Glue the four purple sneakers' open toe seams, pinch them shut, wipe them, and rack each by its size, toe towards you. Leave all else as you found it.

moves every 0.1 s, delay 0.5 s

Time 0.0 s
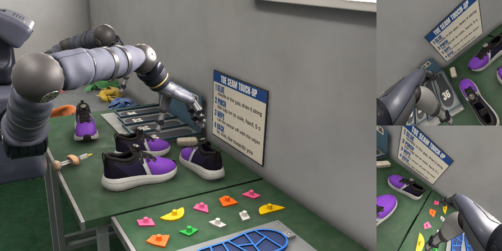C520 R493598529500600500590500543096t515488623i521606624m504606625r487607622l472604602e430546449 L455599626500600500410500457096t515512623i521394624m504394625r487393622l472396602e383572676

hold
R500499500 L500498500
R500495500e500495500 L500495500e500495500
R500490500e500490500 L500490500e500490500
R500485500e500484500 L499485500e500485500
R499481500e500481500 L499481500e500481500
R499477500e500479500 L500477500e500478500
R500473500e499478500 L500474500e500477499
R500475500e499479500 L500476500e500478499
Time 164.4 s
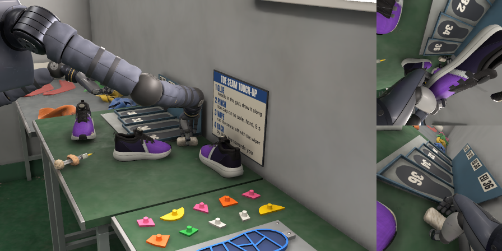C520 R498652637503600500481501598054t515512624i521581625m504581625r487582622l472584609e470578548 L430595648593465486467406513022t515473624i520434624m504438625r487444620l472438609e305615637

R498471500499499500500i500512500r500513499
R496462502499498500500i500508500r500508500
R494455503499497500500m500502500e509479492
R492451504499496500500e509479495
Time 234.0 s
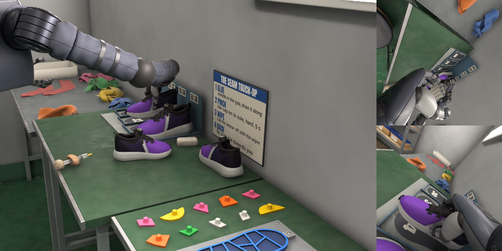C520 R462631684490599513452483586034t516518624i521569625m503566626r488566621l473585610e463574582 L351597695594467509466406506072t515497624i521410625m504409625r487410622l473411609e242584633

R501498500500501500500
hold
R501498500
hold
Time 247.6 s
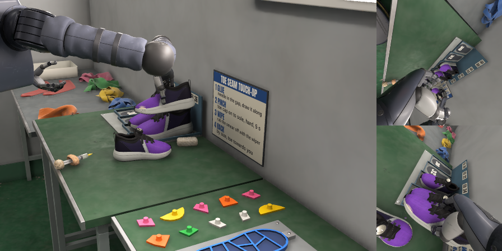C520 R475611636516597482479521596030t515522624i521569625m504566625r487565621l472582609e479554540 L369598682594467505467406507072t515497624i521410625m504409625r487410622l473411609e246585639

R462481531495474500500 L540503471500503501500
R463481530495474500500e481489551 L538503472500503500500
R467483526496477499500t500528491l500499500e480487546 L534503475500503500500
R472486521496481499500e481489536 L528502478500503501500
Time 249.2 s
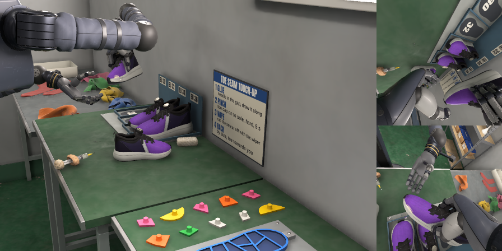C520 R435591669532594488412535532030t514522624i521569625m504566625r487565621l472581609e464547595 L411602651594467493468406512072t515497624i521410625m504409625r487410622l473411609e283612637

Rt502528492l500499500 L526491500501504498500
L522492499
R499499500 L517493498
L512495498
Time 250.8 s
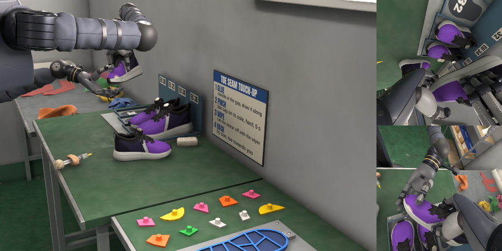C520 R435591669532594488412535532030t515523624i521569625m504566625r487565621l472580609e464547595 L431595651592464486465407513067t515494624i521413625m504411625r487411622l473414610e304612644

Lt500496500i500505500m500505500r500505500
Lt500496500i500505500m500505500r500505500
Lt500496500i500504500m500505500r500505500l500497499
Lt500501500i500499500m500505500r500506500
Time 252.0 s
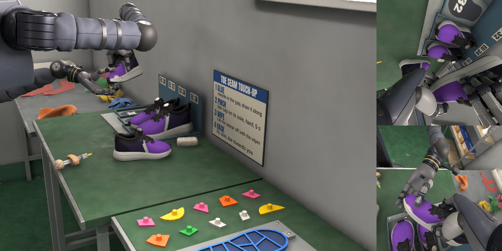C520 R435591669532594488412535532030t515523624i521569625m504566625r487565621l472580609e464547595 L431595651592464486465407513044t515485624i521424625m504429625r487431622l473410609e304612644

Lt504468490i499521495m500514496r500502500
Li499521495m500515496r500503500
Lt504469490i499521495m500515496r500504500
Li500519495
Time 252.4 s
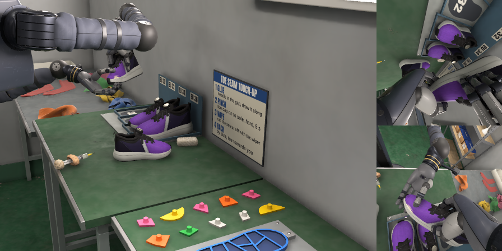C520 R435591669532594488412535532029t515523624i521569625m504566625r487565621l472580609e464547596 L431595651592464486465407513039t514481624i521425625m504428625r487431622l473410609e304612644

hold
hold
hold
Rt503528491m500488495l500499500
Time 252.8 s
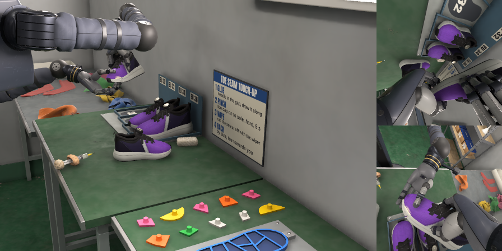C520 R435591669533594488412535532030t515523624i521569625m504566626r487566621l472580609e464547596 L431595651592464486465407513032t514477624i521429625m504430625r488433622l473414610e304612644

hold
Li499515495m501513495r500505498
hold
hold
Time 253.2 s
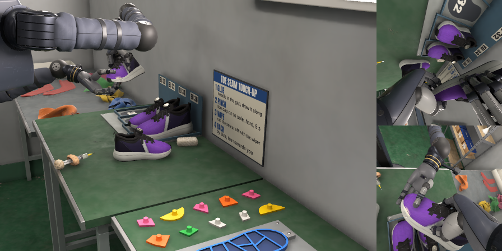C520 R435591669533594488412535532030t515522624i521569625m504567626r487566621l472580609e464547596 L431595651592464486465407513029t514475624i522431625m504431625r488435622l473414610e304612644

Rl500499500
hold
hold
Rr501497500l501498500
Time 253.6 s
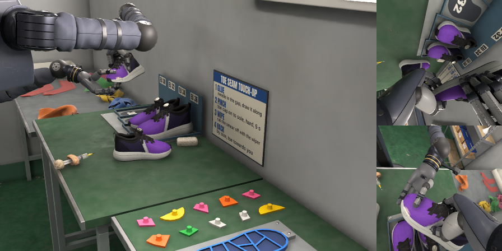C520 R435591669533594488412535532031t515522624i521569625m504567626r487566621l472579609e464547596 L431595651592464486466407513029t514475623i522431625m504431625r488435622l473414610e304612644

hold
hold
Rr500495499l500499500 Lt505471490i499515496
hold
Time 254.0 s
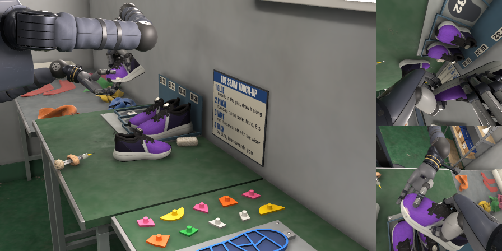C520 R435591669533594488412535532032t515521624i521569625m504567626r487566621l472579609e464547596 L431595651592464486466407513029t514475623i521432625m504432625r487436621l473414610e304612644

hold
hold
hold
hold
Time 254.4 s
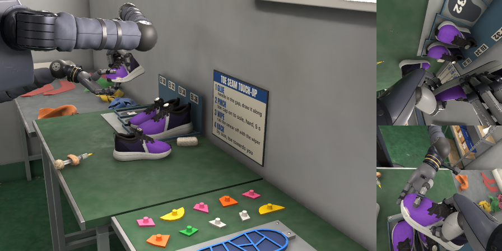C520 R435591669533594488412535532033t515520624i521570625m504567626r488567622l473577609e464547596 L431595651592464486466407513029t514475623i521432625m504432625r487436621l473414610e304612644

hold
hold
hold
hold
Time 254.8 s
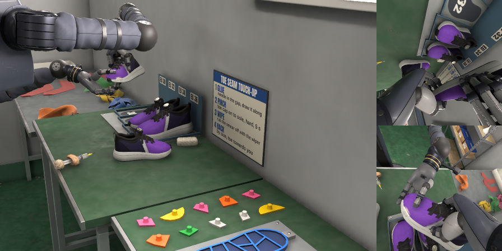C520 R435591669533594488412535532033t515520624i521570625m504567626r487566622l473576609e464547596 L431595651592464486466407513028t514475623i521432625m504432625r487436621l473414610e304612644

hold
Rt501516497i499492498m500494498r500497499
Rt500501500i500499500m500499500r500499500
Rt500499500i500501500m500501500r500502500l500502500
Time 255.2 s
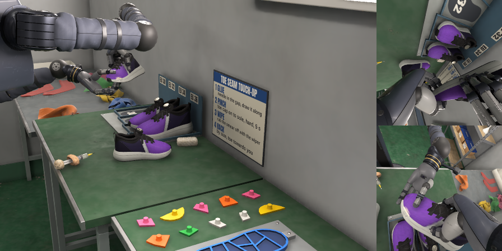C520 R435591669533594488412535532033t515520624i521570625m504567626r487566622l473576609e464547596 L431595651592464486466407513028t514475623i521432625m504432625r487436621l473414610e304612644

Rt500498500i500503500m500503500r500503500l500503500
Rt500498499i500504499m500504499r500504500l500505500 Lt506469489i499517495m500515495
Rt500496500i500507500m500509499r500509499l500508500
Rt500488499i500515499m500516498r501518499l500514498 Li499518494
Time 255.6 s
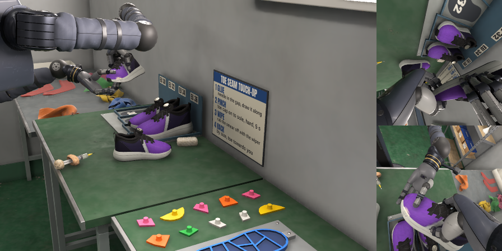C520 R435591669533594488412535532035t515519624i521570625m504567626r487566622l473576609e464547596 L431595651592464486466407513028t514475623i521432625m504432625r487436621l473414610e304612644

Rt500478499i500524498m501525498r501527498l500518495
R500500499t500485500i500524498m501521499r500521499 Lt502480493i500515495m501511496
Rt500493500i500512499m500511500r500511500l500506498 Lt498483495m501508497
Ri500499501r500501500l500500501 Lt495481493i501519494m500507497
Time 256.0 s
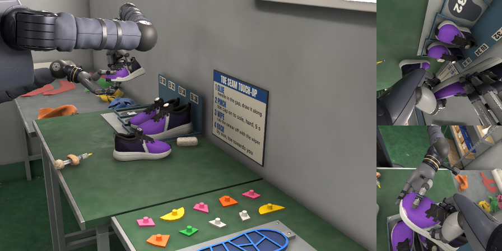C520 R435591669532594488412535532045t515514624i521576625m504572626r487571622l472580609e464547596 L431595651592464486465407513024t515472623i521433625m504434625r488438621l473413610e304612644

Ri500493501m500498500 Lt495477491i500521493m500508496r500501500
Rt500501500i500495501r500499500 Lt495476490
Lt495475490i500523493m501510496
Lr500501500
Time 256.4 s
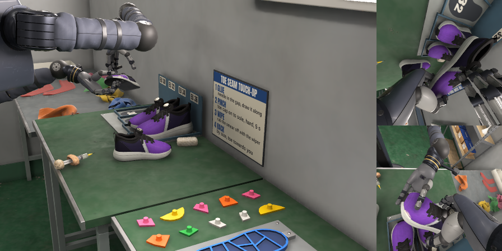C520 R435591669532594488412535532090t515495624i521602624m504597625r488598621l472599605e464547595 L431595651592464486466407513019t522468623i520431625m504438624r488439620l473413610e304612644

hold
hold
R498495500t500510500i500491500m500491500r500491500l500488503 Lt496475490i499521492r500501500
R496489501t500513500i500487500m500487500r500487500
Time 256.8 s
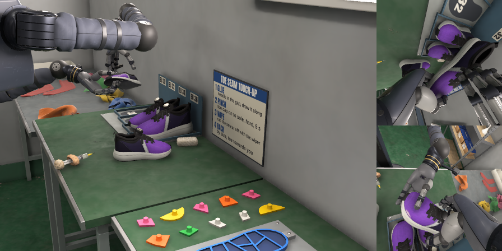C520 R435591669532594488412535532085t515497624i521597625m504597625r488597621l472597606e464547595 L431595651592464486465407514018t520468622i520432625m504439624r488440620l473413610e304612644

R493480503t500512500i500488500m500488500r500487500
R491474503t500505500i500498500m500499500r500494500 Lt496476491r500501500
R490468502t500515499i500493500m500497500
R492468500t501524497i500488499m500494499r500497500 Lt497482494i500515496m500509497
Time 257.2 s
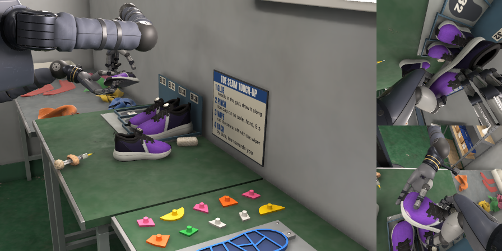C520 R435591669532594488412535532084t515497624i521597625m504596625r488597621l472597606e464547595 L431595651592464486465407514017t519468623i521433625m505438625r488441620l473413610e304612644

R500474494500502500500t501523496i500487499m500492499 Li500513496m500508497
R510484487501503501500t500490500i500503500m500500501r500499500 Lt498479492i500516495m500509496
R521495478501504501500t499482502m500503501e518500475 L500500499500500500500t499475490i500518493m500511495r500501500
R530505471501505501500e523502465 Lt499474490i500519493
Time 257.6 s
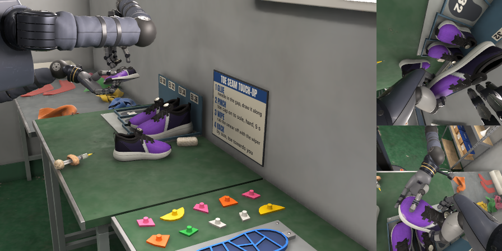C520 R432582670532594488412535532060t515510624i521585625m504585625r488584621l472586609e463544597 L431595651592464486465407513018t515469623i520435625m505438625r488441620l473413610e304612644

R535511466501506502500 Lm501511495
R537513464501506502500 Lr500501500
R537513465502506501500 L500499500
R537514465502506501500
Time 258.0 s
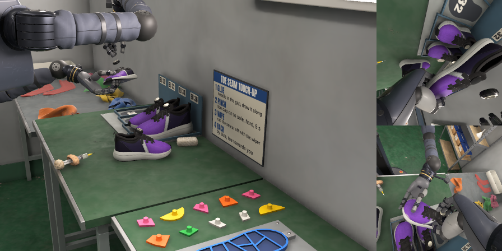C520 R432573667532594488413534534032t516530622i521574625m504579624r488582621l472586609e464539596 L430595651592464486465407514018t515469623i520434625m504438625r488442620l473412610e304612644

R538515465501507502500
R538517466502508502500 Lr500502500
R538519467502508502500
R538520468502509502500e503504457
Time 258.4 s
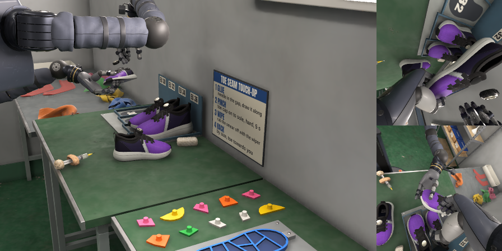C520 R449577652528595487415531543055t515512624i521582625m504582625r488582621l472586609e474542579 L431595651592464486465407514018t515469623i521435625m504438625r488442620l473412610e304613644

R538522470502510502500e501501459
R537524471503511502500
R537525471503511502500
R537525472503511502500
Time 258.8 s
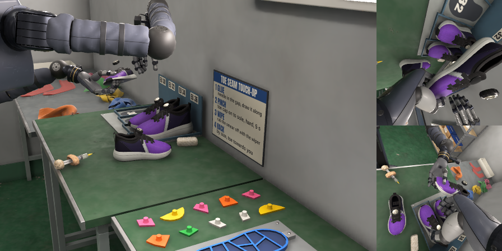C520 R465584637525596488420527553055t515512624i521582625m504582625r488582621l472586609e480547559 L431595651592464486465407514018t515469623i521435625m504438625r488443621l473412610e304613644

R536528477503512502500 L500499500
R533532483504514503500
R528536492504516503500
R524540499505518503500
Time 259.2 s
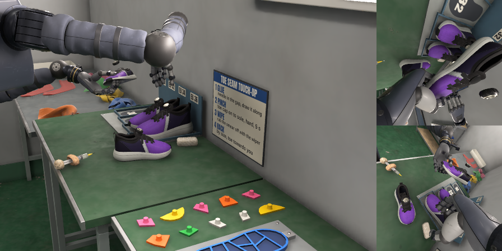C520 R479593626520597488427523564055t515512624i521582625m504582625r488582621l472585609e480548541 L431595651592464486465407514017t515469623i521435625m504438625r488443621l473412610e303612644

R517541510505518504500
R510541519505518504500e499515512
R502539527505517503500
R497535532505515503500
